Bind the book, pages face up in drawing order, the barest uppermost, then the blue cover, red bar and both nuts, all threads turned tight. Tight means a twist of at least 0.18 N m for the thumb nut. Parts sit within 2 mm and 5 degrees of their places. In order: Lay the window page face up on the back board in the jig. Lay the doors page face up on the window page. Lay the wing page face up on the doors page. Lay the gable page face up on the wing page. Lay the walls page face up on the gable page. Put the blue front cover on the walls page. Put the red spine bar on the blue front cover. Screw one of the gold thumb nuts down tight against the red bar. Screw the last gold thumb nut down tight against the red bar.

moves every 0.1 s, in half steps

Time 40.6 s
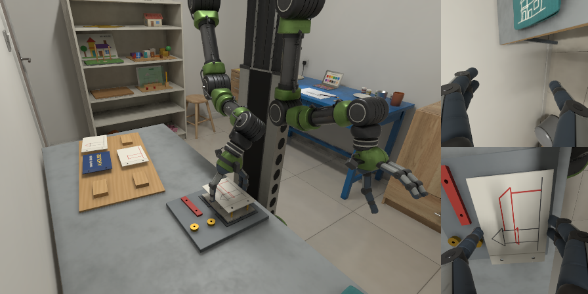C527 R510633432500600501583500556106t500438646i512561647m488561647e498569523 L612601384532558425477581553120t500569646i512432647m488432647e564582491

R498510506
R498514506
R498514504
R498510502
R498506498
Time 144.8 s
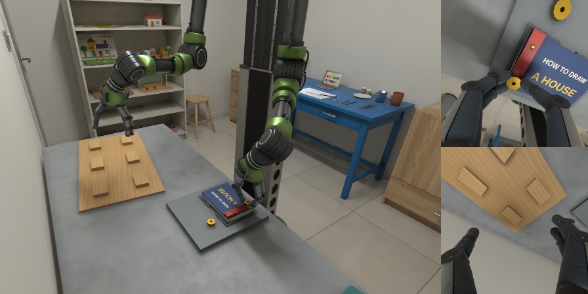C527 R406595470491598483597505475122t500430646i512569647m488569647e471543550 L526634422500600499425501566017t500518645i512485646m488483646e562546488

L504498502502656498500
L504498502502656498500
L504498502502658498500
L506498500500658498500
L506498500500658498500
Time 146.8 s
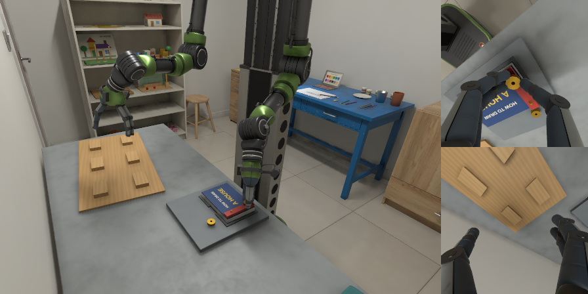C527 R406595470491598483597505475122t500430646i512569647m488569647e471543550 L526635422500600501484501401017t500517645i512484647m488482647e571545506

L500498500496540500500t500495498
hold
hold
hold
Lt500494498i500505498
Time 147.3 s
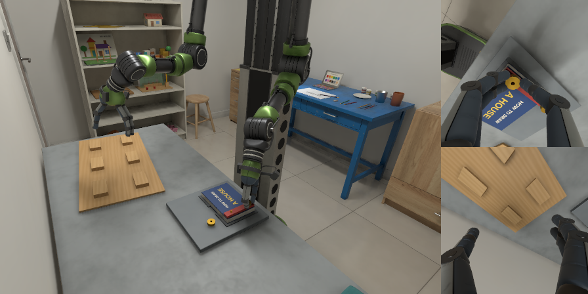C527 R406595470491598483597505475122t500430646i512569647m488569647e471543550 L526634421500600500467500406017t500517645i512484647m488482646e571545507

Lt500493498i500506498m500507498
L500498502500496500500t500496499i500504499m500504499
L500496502500486500500t500499500i500501500m500501500
L500496502500466500500t500501500i500499500m500499500
L500496502500440500500t500503500i500497500m500497500
L502498502500418500500t500504500i500496500m500496500
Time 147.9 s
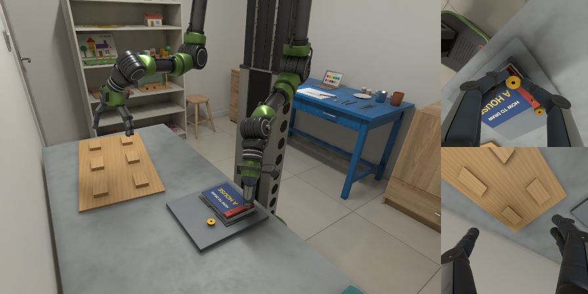C527 R406595470491598483597505475122t500430646i512569647m488569647e471543550 L526634422500600501487501401021t500519645i512482647m488480647e571545507

L502498500500400500500t500504500i500495500m500496500
L502498500500380500500t500503500i500495500m500498500
L502498500498362500500t500502500
L502498500498348500500t500502500
L502498500498344498500
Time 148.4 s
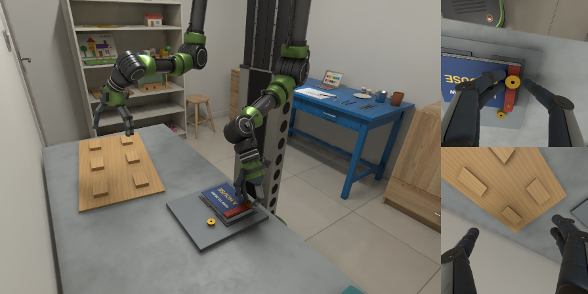C527 R406595470491598483597505475122t500430646i512569647m488569647e471543550 L527634422499600500568501427029t500523645i512477647m488477647e567546498

L502498502500342498500
L500498504502342498500
L500498506502342500500
L500498506502344500500
L502500504502344500500
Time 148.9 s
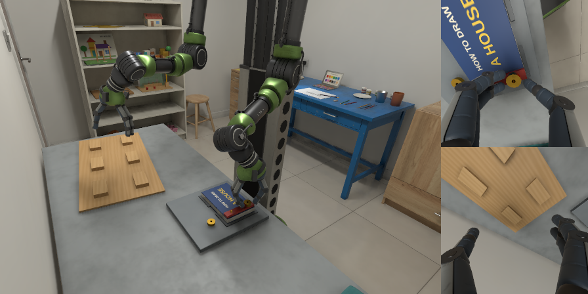C527 R406595470491598483597505475122t500430646i512569647m488569647e471543550 L527634422499600499596501527030t500524645i512477647m488477647e557545484

L502500504504344500500
L502498504504342500500
L500498504502342502500
L500498502502344500500
L500498502502344500500
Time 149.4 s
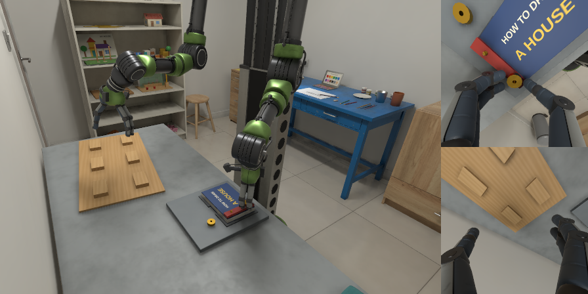C527 R406595470491598483597505475122t500430646i512569647m488569647e472543550 L526634422500600499520501598030t500524645i512477647m488477647e556544478

L500498502502344500500
L498498502500342502500
L498498502500342502500
L498498502500342502500
L500498502500344502500
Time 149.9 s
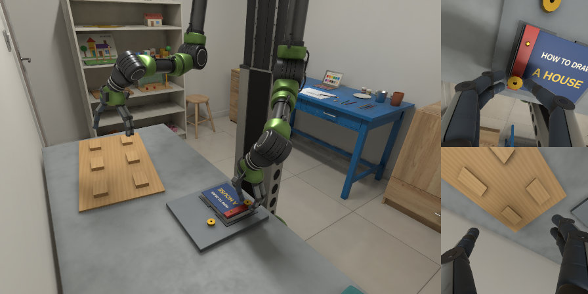C527 R406595470491598483597505475122t500430646i512569647m488569647e472543550 L526634422501600500422501562030t500524645i512477647m488477647e561546486

L500498502500344502500
L500498502500344502500
L500498500500354502500t500495500i500506500m500506500
L500498500498386502500
L500498500498428502500
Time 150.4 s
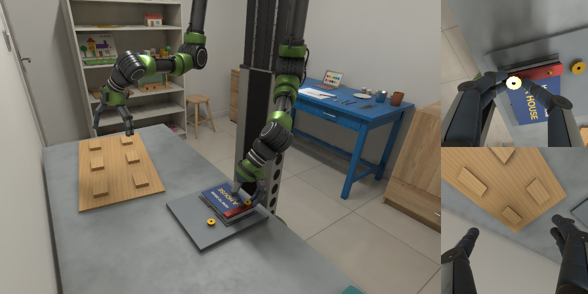C527 R406595470491598483597505475122t500430646i512569647m488569647e471543550 L526634422500600501405500470022t500520645i512481647m488481647e566545502

L500498502498476500500t500495500i500506500m500506500
L502500502498522500500t500501500i500506500m500506500
L502500504498574498500t500501500i500506500m500501500
L502500504498616500500t500497499i500502499m500503499
L500500502500642500500t500491497i500503498m500503498
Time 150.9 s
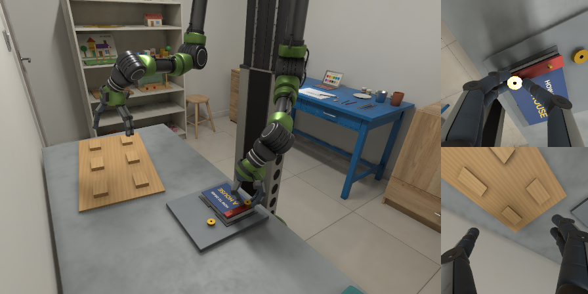C527 R406595470491598483597505475122t500430646i512569647m488569647e471543550 L526635422501600500400501503018t500520646i512486647m488484647e565546500

L500498502500654502500t500488496i500503497m500506497
L500498502502656500500i500504498m500506497
L502496504502658500500t500491497m500507497
L502496504502658500500m500507498
L504496502502658500500
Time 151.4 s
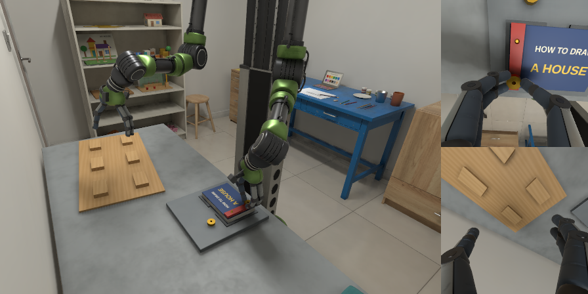C527 R406595470491598483597505475122t500430646i512569647m488569647e471543550 L526635422499600499456501590016t500518645i512485646m488484646e560545484

L504496502502656498500
L504496502502656498500
L504496500500656498500
L504496500500658498500
L502496500500658498500
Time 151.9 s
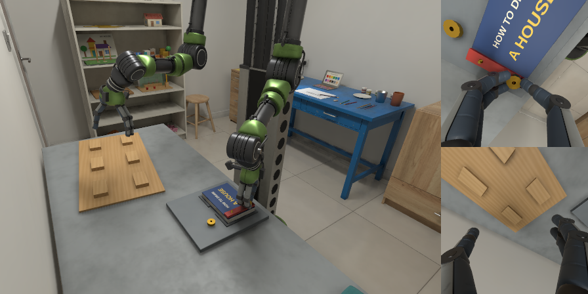C527 R406595470491598483597505475122t500430646i512569647m488569647e472543550 L527635422499600500559501580016t500518645i512485646m488484646e555544478

L502496498500658498500
L502498498500658498500
L502498498498656498500
L502498498498656498500
L502498498498658498500
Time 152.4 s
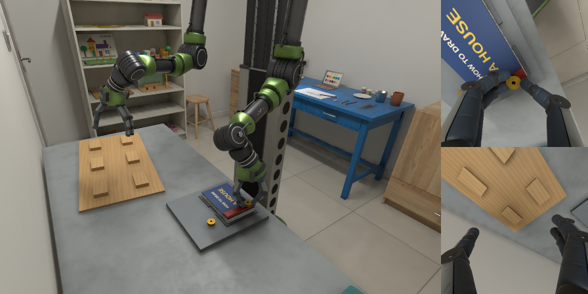C527 R406595470491598483597505475122t500430646i512569647m488569647e472543550 L527635422499600500600501495016t500517645i512485646m488484647e558545486

L502498498498658498500
L502496498498658500500
L500496500498656500500t500493498i500506498
L500496500498652500500t500495499i500504499m500505499
L500498500498636500500i500505499m500506498
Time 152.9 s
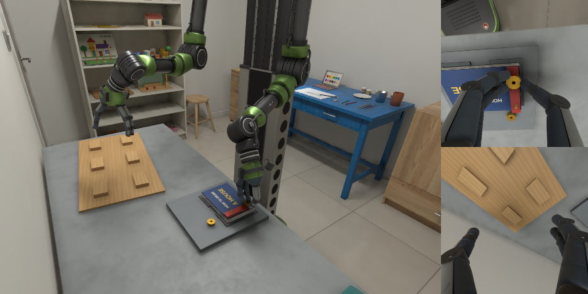C527 R406595470491598483597505475122t500430646i512569647m488569647e471543550 L526635422500600502532502405016t500518645i512485647m488484647e568546500

L500498500496620500500t500493498
L500498500496604502500t500492497i500506498m500507497
L500498500496582502500
L502498500498560502500
L502496500498534500500
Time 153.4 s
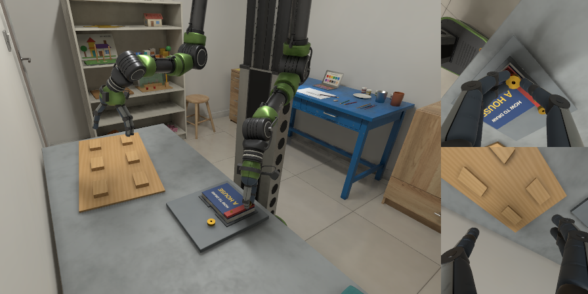C527 R406595470491598483597505475122t500430646i512569647m488569647e471543550 L526635422500600501471500404016t500517645i512485647m488484647e571545507

hold
hold
hold
hold
L500496500504502498500t500495498i500505498m500505498
L500496500508496498500t500498500i500501500m500501500
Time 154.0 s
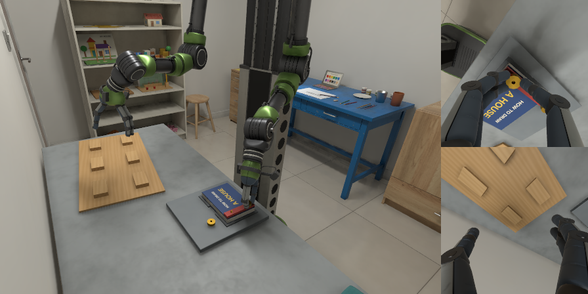C527 R406595470491598483597505475122t500430646i512569647m488569647e471543550 L526635422500600501467501406016t500517645i512484647m488484647e571545507

L500496500508472498500t500501500i500499500m500499500
L502496502504442500500t500502500i500498500m500498500
L502496502500416500500t500504500i500497500m500497500
L504496502498392500500t500505500i500495500m500495500
L504498502498374498500t500506500i500493500m500494500
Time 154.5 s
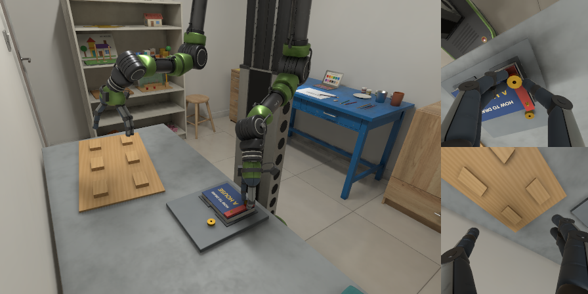C527 R406595470491598483597505475122t500430646i512569647m488569647e471543550 L527634422499600504514504401025t500522645i512480647m488479647e570545504

L502498500498362498500
L502498500500356500500t500502500i500497500
L502500500504356506500
L504502502509362512500
L504502502508400510500
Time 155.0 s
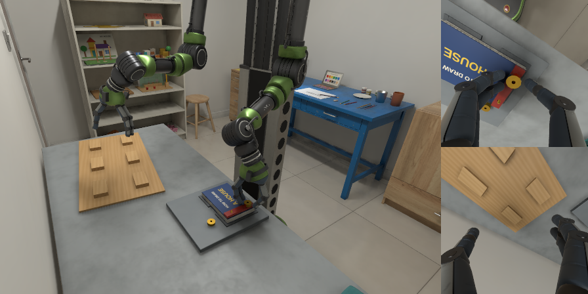C527 R406595470491598483597505475122t500430646i512569647m488569647e471543550 L527635422492600503589508456032t500525645i512476647m488476647e564546494

hold
hold
hold
hold
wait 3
L500500502
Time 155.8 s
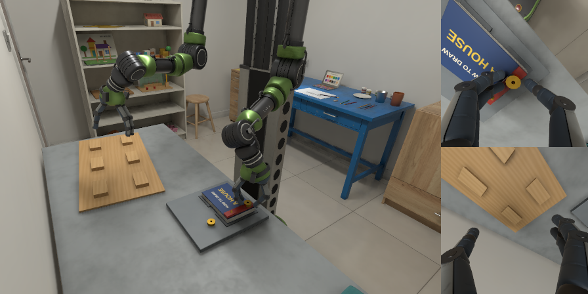C527 R406595470491598483597505475122t500430646i512569647m488569647e471543550 L527635422491599503595510470032t500525645i512476647m488476647e562546491

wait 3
L502502502t500499500i500501500m500501500
Lt500496500i500505500m500505500
Lt500495500i500506500m500506500
Lt500495500i500506500m500506500
Lt500495500i500506499m500506499
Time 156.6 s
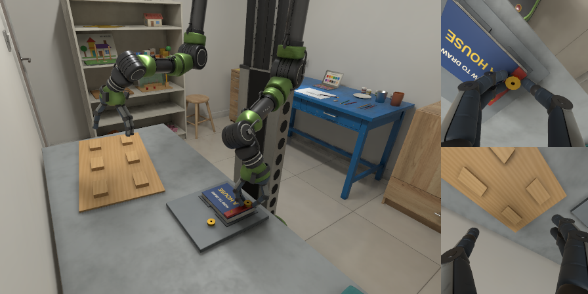C527 R406595470491598483597505475122t500430646i512569647m488569647e471543550 L527635422491599503595510470023t500521645i512481647m488481647e562546491

Lt500495500i500506499m500506499
Lt500495500i500506499m500501499
Lt500496499i500503499m500504499
Lt500488494i500510496m500511496
Lt500483492i500513494m500515494
hold
L500498500500502500500t500483493i500514495m500516495
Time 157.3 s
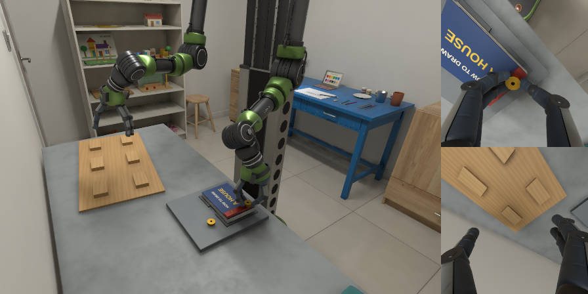C527 R406595470491598483597505475122t500430646i512569647m488569647e471543550 L527635422491599503595510470015t500516644i512485646m488483646e562546491

L500498500498516500500t500481492i500516494m500517494
L500498500498532500500t500479490i500518493m500519493
L500498500498544500500t500478489i500519492m500519492
L500498500500550500500
L500498500500552500500
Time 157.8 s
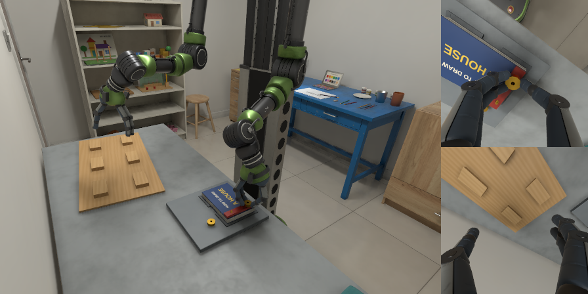C527 R406595470491598483597505475122t500430646i512569647m488569647e471543550 L527635422491599505585510449014t500516644i512485646m488484646e563546493

L500498500500552500500
L500498500500538500500
hold
hold
hold
